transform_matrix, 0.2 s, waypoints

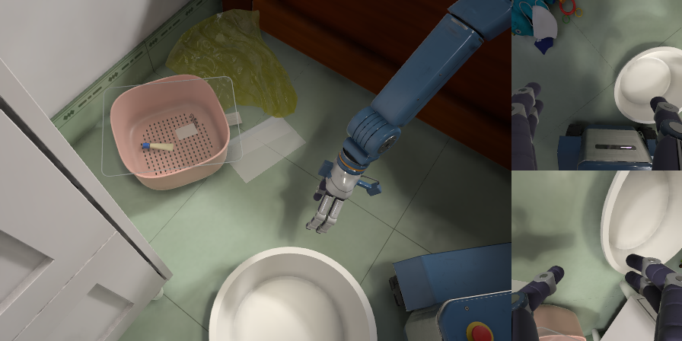R 451 -383 213, 35 27 -90, 31 87 38, 75, tips 0 -49 146, 12 43 147, -12 43 147. L 641 105 419, 0 0 -100, 0 -100 0, 126, tips 0 75 145, 12 -74 147, -12 -74 147. Camera 646 -105 1026, -8 -43 -90, -99 14 2
right matrix: -0.886 0.307 0.348 0.451 0.407 0.874 0.265 -0.383 -0.222 0.376 -0.899 0.213; gripper: 0.075; thumb: 0.000 -0.049 0.146; index: 0.012 0.043 0.147; middle: -0.012 0.043 0.147
left matrix: 1.000 0.004 -0.001 0.641 0.004 -1.000 -0.003 0.105 -0.001 0.002 -1.000 0.419; gripper: 0.126; thumb: 0.000 0.075 0.145; index: 0.012 -0.074 0.147; middle: -0.012 -0.074 0.147

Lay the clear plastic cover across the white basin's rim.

right matrix: -0.833 0.344 0.433 0.461 0.486 0.829 0.277 -0.390 -0.263 0.441 -0.858 0.205; gripper: 0.068; thumb: 0.000 -0.048 0.146; index: 0.012 0.039 0.147; middle: -0.012 0.039 0.147
left matrix: 1.000 0.004 -0.001 0.641 0.004 -1.000 -0.002 0.104 -0.001 0.002 -1.000 0.419
